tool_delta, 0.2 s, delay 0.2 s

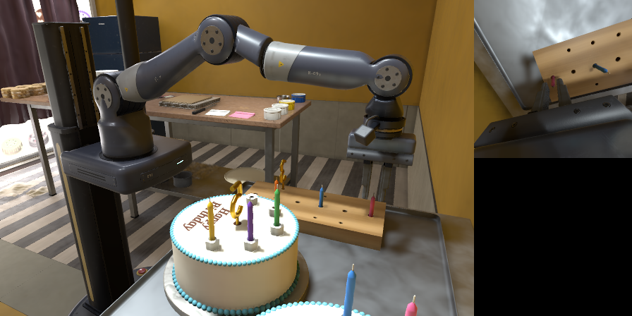R 260 293 575, -1 100 -1, -90 0 43, 18. Base. Camera 378, -1 35 94, 100 2 0

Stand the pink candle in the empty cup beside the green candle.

R499500520500500500498 B500500500
